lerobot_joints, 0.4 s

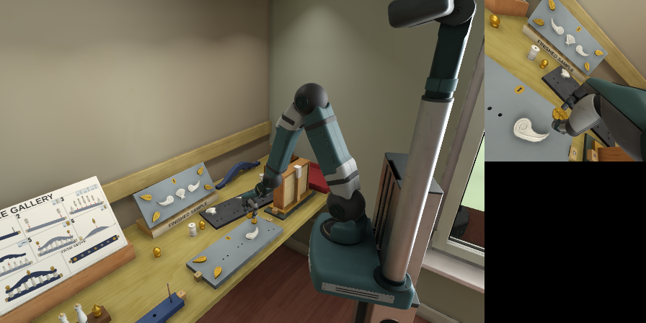R joints 30 20 142 -18 1, 424 -189 109, 0 1 -100, 86 -51 0, 15, tips 16 25 125, 15 66 125, 7 44 64. Torso joints 651. Base. Camera 145 795 833, 27 -87 -42, -96 -28 -4
{"j1.pos": 29.6, "j2.pos": 19.7, "j3.pos": 141.9, "j4.pos": -18.4, "j5.pos": 1.1, "grip.pos": 15, "thumb_x.pos": 15.9, "thumb_y.pos": 25.4, "thumb_z.pos": 124.5, "index_x.pos": 15.0, "index_y.pos": 65.6, "index_z.pos": 125.2, "middle_x.pos": 6.9, "middle_y.pos": 44.4, "middle_z.pos": 63.8, "t1.pos": 651.2, "forward.pos": 0.0, "left.pos": 0.0, "turn_left.pos": 0.0}

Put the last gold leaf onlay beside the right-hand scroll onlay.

{"j1.pos": 29.5, "j2.pos": 19.9, "j3.pos": 141.7, "j4.pos": -18.3, "j5.pos": 1.2, "grip.pos": 1, "thumb_x.pos": 16.3, "thumb_y.pos": 32.2, "thumb_z.pos": 123.3, "index_x.pos": 15.9, "index_y.pos": 59.3, "index_z.pos": 124.2, "middle_x.pos": 6.9, "middle_y.pos": 44.4, "middle_z.pos": 63.9, "t1.pos": 651.2, "forward.pos": -88.1, "left.pos": 1.2, "turn_left.pos": -1.6}
